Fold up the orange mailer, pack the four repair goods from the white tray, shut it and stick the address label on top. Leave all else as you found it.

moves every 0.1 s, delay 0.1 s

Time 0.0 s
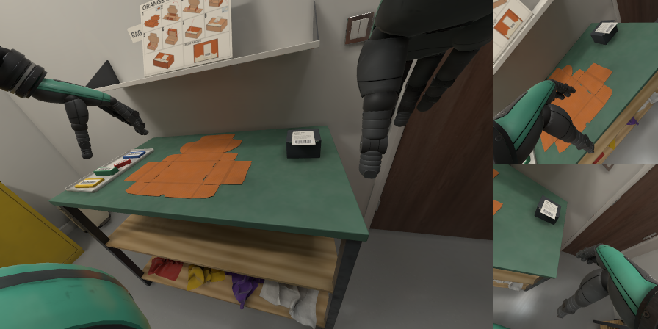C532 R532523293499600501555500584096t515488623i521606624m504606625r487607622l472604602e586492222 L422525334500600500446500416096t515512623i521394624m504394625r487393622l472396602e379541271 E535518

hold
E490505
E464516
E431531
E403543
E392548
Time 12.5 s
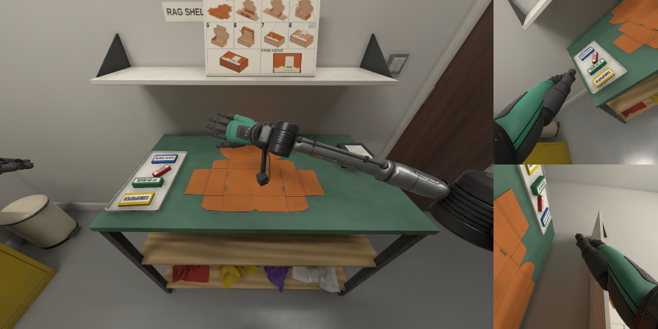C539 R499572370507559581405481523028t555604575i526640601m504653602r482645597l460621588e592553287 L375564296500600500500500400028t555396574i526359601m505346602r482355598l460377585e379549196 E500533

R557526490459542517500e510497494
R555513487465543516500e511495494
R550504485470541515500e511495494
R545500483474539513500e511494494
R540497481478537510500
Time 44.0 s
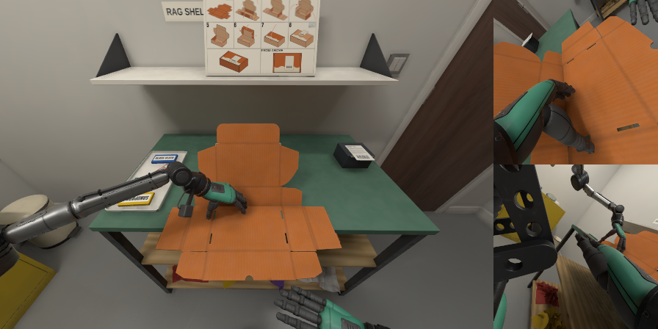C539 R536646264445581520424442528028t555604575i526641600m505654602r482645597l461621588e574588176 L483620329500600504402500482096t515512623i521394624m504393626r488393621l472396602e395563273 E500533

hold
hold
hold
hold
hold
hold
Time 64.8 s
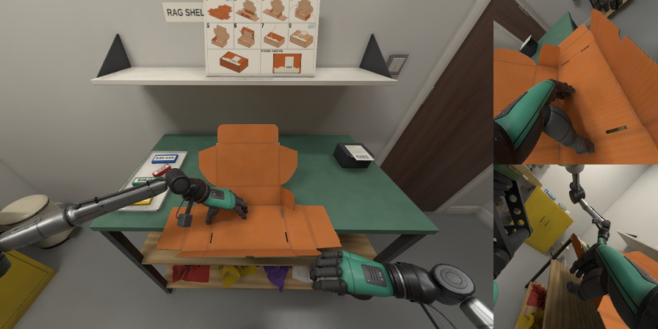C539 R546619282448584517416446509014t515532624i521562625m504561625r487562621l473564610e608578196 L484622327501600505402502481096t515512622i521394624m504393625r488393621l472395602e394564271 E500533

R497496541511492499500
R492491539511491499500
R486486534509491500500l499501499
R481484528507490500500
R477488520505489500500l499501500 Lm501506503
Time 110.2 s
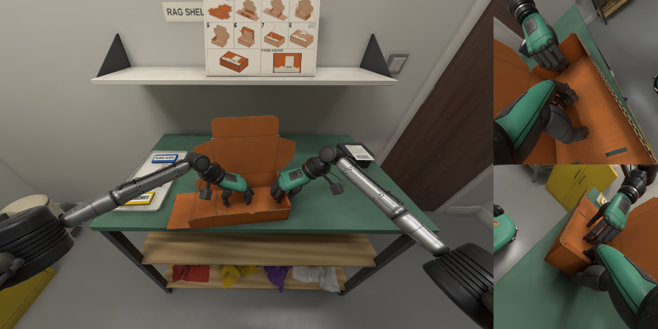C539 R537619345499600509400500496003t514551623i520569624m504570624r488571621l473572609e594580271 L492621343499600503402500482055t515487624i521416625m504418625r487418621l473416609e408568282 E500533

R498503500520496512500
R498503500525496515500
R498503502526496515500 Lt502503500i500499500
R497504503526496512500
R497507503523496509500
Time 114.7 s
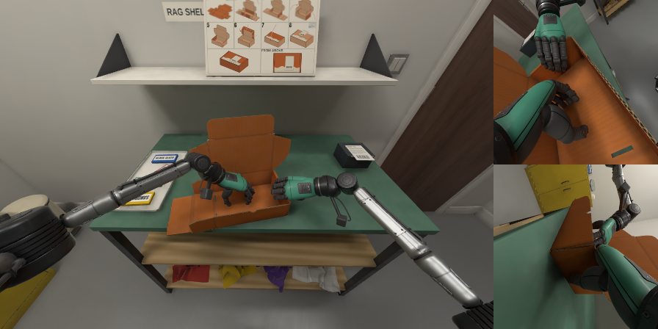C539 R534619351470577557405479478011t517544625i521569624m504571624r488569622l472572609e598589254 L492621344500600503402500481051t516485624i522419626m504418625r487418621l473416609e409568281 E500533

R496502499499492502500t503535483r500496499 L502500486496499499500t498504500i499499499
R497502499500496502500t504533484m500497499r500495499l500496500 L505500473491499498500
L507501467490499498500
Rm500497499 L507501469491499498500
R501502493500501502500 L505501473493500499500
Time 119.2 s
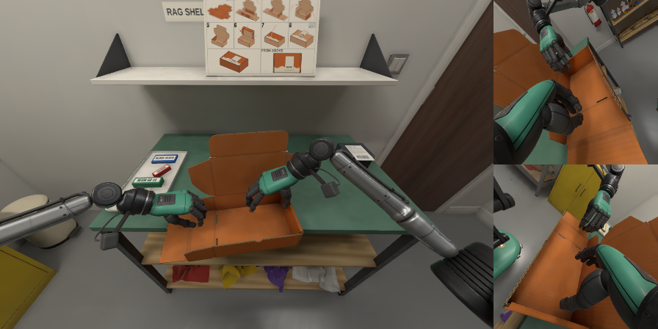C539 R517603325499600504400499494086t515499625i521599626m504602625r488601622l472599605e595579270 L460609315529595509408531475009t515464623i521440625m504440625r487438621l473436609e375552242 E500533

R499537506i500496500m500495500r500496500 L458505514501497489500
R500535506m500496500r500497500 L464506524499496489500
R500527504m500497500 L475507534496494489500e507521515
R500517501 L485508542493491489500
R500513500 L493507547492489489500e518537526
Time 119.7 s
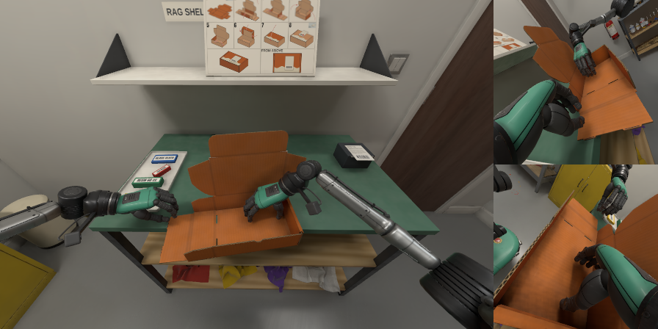C539 R516621328499600504400499494081t515499624i521594625m504595625r488595622l473595607e592584267 L440612325548587511419549468013t515467624i521439625m504439625r487438621l473436609e375553240 E500533

R501515500 L498507546492489489500e522538524
R502516500t499503500 L500506530494492493500e516525515
hold
Rt499504501 L501502503
Rt499505501m499501501
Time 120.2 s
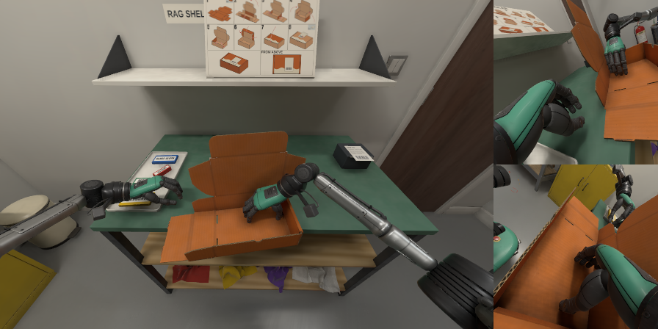C539 R515622329499600505400499494082t515497624i521594625m504594625r488595622l473595607e592584268 L438615343560580510433556451013t515467624i521439625m504439625r487438621l473436609e383568250 E500533

hold
Rt499506501
L500501503
Rt499507501i500501500 L500501505
hold
Rt499508501 L501501503
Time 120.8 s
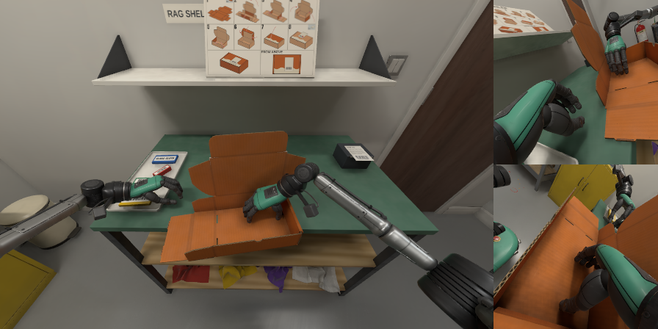C539 R515622329499600505400499494082t515497624i521594625m504594625r488595622l473595607e592584268 L438615343559580510433556452013t515467624i521439625m504439625r487438621l473436609e383568251 E500533

hold
Rt499509501
L505502502
Rt499510501 L518504500e503508499
L529507499e505512499
L534508499
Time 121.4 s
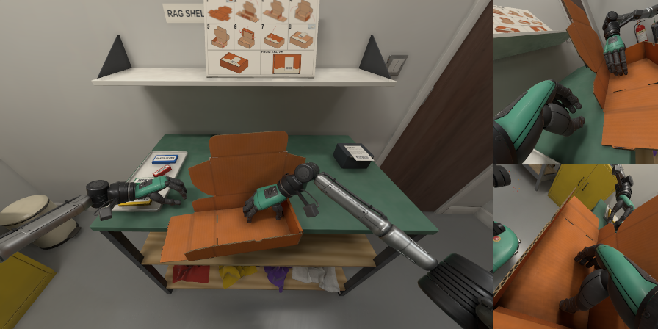C539 R516622329499600505400499494082t515497624i521594625m504594625r488595622l473595607e592584268 L444616343559580510433556452014t515467624i521439625m504439625r487438621l473436609e384569251 E500533

Rt499511501 L530507496
Rt499511502m499501502 L515507489
L503506482501501501500
Rt498511502 L502503475505503503500
Rt498509501 L508501472509504504500
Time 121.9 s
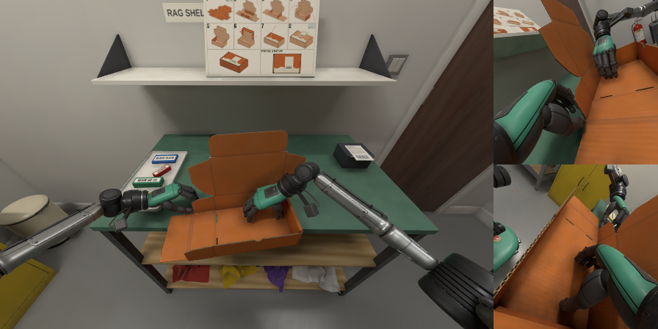C539 R515622329499600505400500494082t515498625i521595625m504594625r488595622l473595607e592584268 L453618336558581511431556453014t515467624i521438625m504439625r487438622l473436609e383571247 E500533

Rt500509501i500496501m500499501 L516501474510504504500i500501500
Rt500515501i500492501m500496500 L523501479510504505500e494492489
Rt500523501i500489501m500494500 L529501484510503505500e497496496
L534502487509501504500e501502499
Rt500522501 L540503489508496504500e502504500
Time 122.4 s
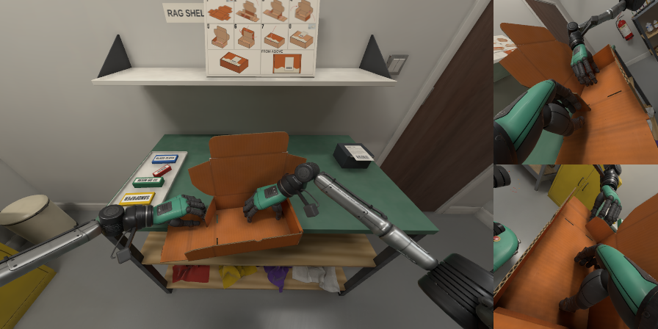C539 R515621329499600505400499494081t515497625i521593626m504592625r488595622l473595607e592584268 L464619323552582524424557469013t515467624i521439625m504439625r487438622l473436609e379567239 E500533

Rt500520501i500491501m500497500 L541501492507492504500e502501506
Rt500518501i500492500m500498500 L537500500506492503500e503499517
Rt500515501i500493500m500499500 L531501509506494502500e505494528
Rt500513501i500494500m500501500 L524501515505497502500
Rt500510501i500496501 L517502517504499503500
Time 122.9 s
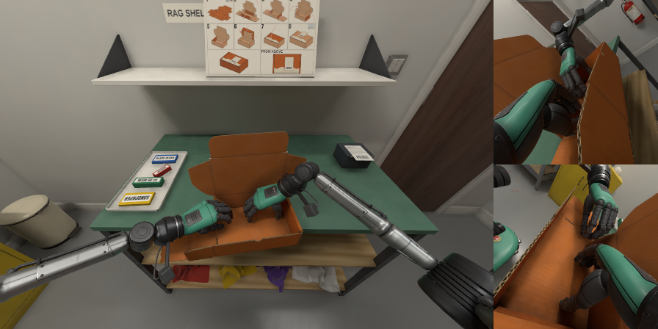C539 R516622329499600505400500494079t515498625i521593625m504590625r488595622l473595607e592584268 L484619323544581540424557468013t515467624i521439625m504439625r487439621l473436609e381567246 E500533

Rt500508501i500497501m500502501 L510503514503500502500
Rt500507501i500498501 L505502510502500501500
Rt500505500i500499500m500503500 L502502506
L500501504
Rt499504500
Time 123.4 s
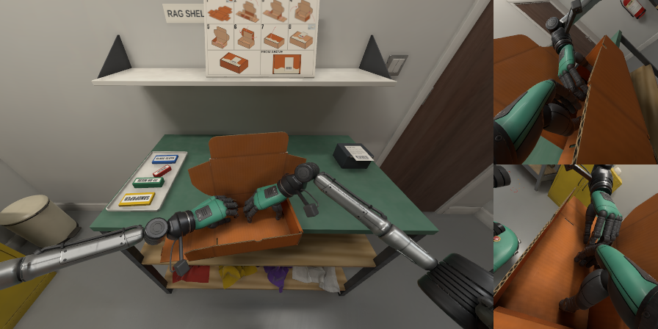C539 R515622329499600505400499494080t516497624i521593625m504591625r488595622l473595607e592584268 L487619327541580544423556470013t515467624i521439625m504439625r487438621l473436609e384565256 E500533

L499501502l499500500
Ri499500500 L495500495498500499500
L490499487496500498500
L485500487495501498500e494511471
Rt499504501 L482501491495503498500l499499501e496515468
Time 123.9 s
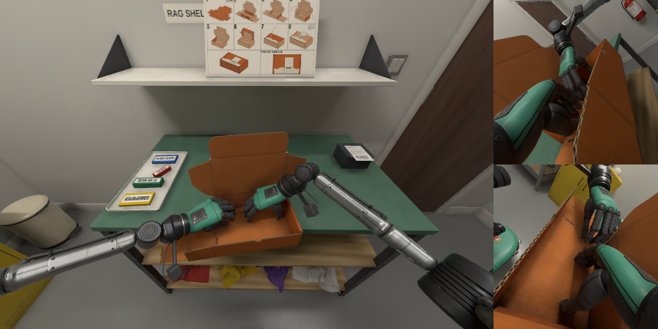C539 R515622329499600505400499494081t515497624i521593625m504592625r488595622l473595607e592584268 L484619323543580541424557468013t515467624i521439625m504439625r487438621l473436609e382565251 E500533

L480502493495503498500
L476500499495504498500
Ri500501500 L467501507494508497500l500501499
L459501509494509497500
L454500502
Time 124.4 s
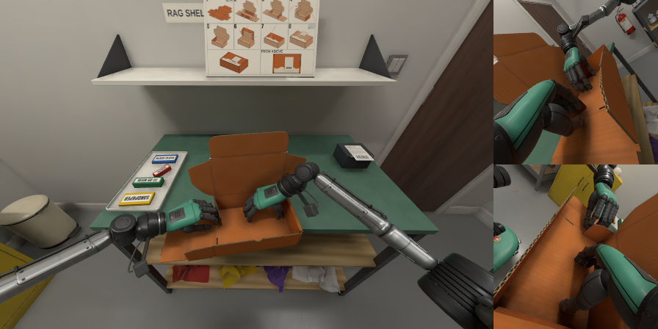C539 R515622329499600505400499494081t515497624i521593625m504592625r488595622l473595607e592584268 L470619321550582528423557470013t515467624i521439625m504439625r487438621l472436609e380570238 E500533

L454500490498503500500
Rt499503500 L460499476497506501500e488477479
L470499471496507501500e490477480
L482500473497505501500e492477486
L490500476498504501500e492473492
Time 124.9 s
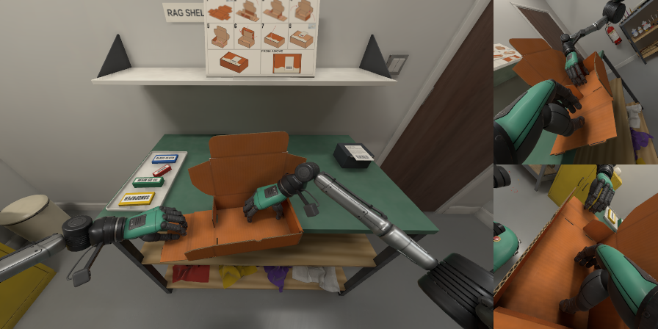C539 R516622329499600505400499494081t515497624i521593625m504592625r488595622l473595607e592584268 L449618311552583520421556475013t515467624i521439625m504439625r487438621l472436609e375560228 E500533

L493501477498504501500e494477493
L498500476499503501500e498489484
L503500474501501501500e503504470
L504501473501499501500e507511462
L504500472502499501500e512515456
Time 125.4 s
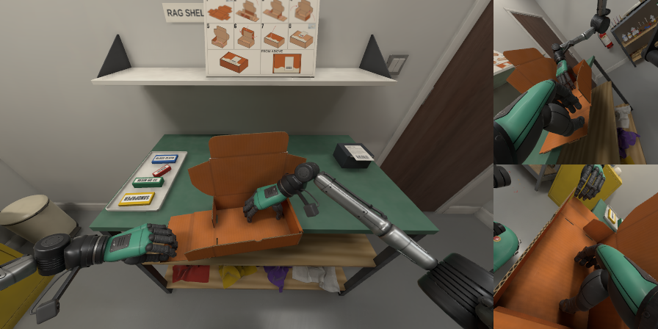C539 R515622329499600505400499494081t516497624i521593625m504593625r488595622l473595607e592584268 L447618296552584518419555478013t515467624i521439625m504439625r487438621l472436609e374553219 E500533

L506500464502499501500e520517445
L508500458502499501500e530518437
L514500462502499501500e532514446
L521500473502499501500e529512461
L527501491501500500500e520518484
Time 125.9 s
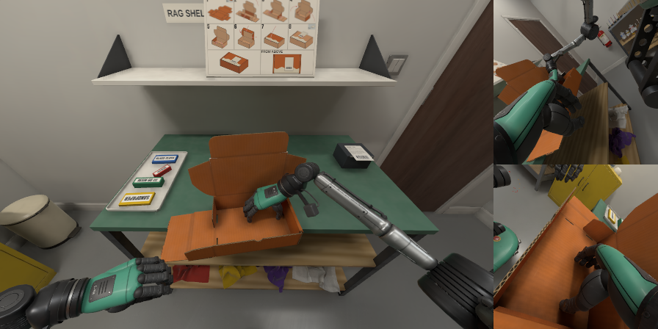C539 R516622329499600505400499494081t515497624i521593625m504593625r488595622l473595607e592584269 L452617276549584523418554478013t515467624i521439625m504439625r487438621l472436609e386561190 E500533

L532500507e505518506
L534500514
L529500515
L513500520
L497499527501501500500
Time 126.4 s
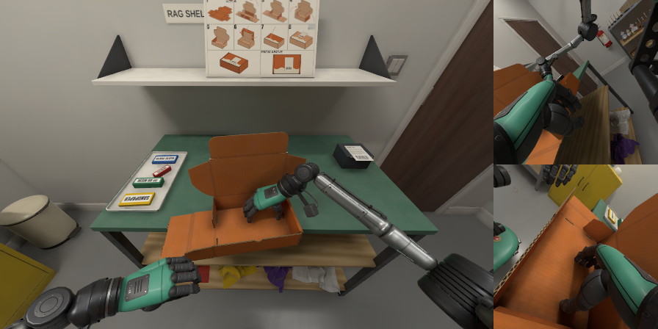C539 R515622329499600505400499494081t515497624i521593625m504593625r488595622l473595607e592584268 L468618279549584524418554479013t515467624i521439625m504439625r487438621l472436609e388569192 E500533

L492499533505504501500
L494498536509507502500e493513534
L499498538511508503500
L503498539510509503500
L508498540509509502500l499499501
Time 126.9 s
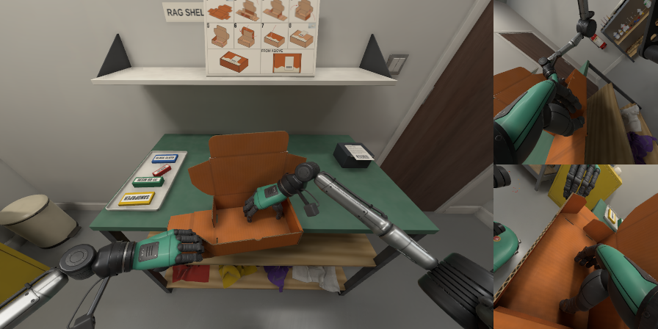C539 R516621329499600505400499494081t515497624i521593625m504593625r488595622l473595607e592584268 L466616297549582530415553496013t515467624i521439625m504439625r487438621l473437609e385576209 E500533

L512499539507509501500
L517499531503510500500
L521499520500511500500
L524500509495509500500
L524501501489506500500
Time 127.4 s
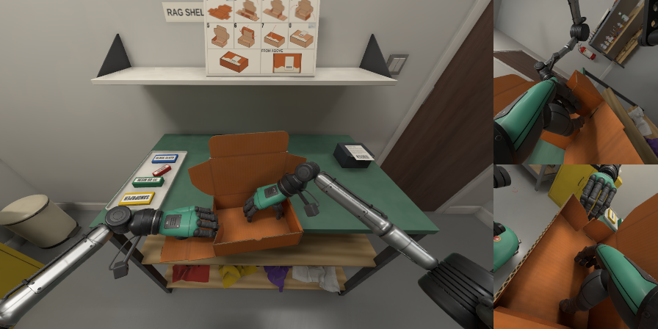C539 R516621329499600505400499494081t515497624i521593625m504593625r488595622l473595607e592584268 L475615311554580525416552516013t515467624i521439625m504440625r487438621l472436610e391586231 E500533

L522502495483503500500m500499500
L519502492481501500500
L511502495488500501500i500498501
hold
L500500502499499500500
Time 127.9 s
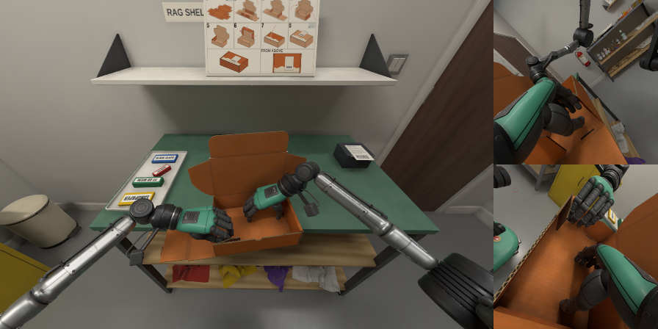C539 R515621329499600505400499494081t515497624i521593625m504593625r488595622l473595607e592584268 L484616307554584502416554507014t515467624i521439626m504438625r487438621l472436610e395589240 E500533

hold
hold
L503501497497500500500i501499500
L506502493495500500500
L505502495496500500500
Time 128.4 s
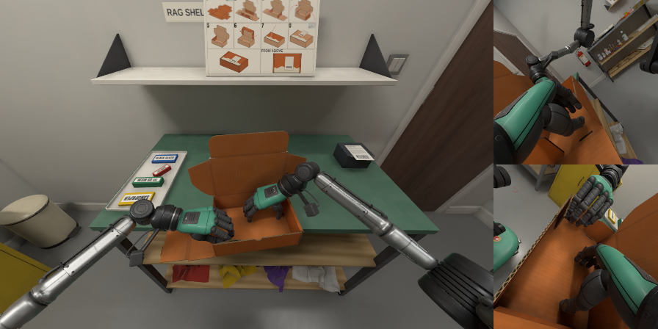C539 R516621329499600505400499494081t515497624i521593625m504593625r488595622l473595607e592584268 L484616306554584500416554504014t515467624i521439626m504438625r487438621l472436610e395589240 E500533

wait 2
Li500497500
hold
L500501502501501500500i500496500
L492500510510501500500i501495501
L482499517519500500500
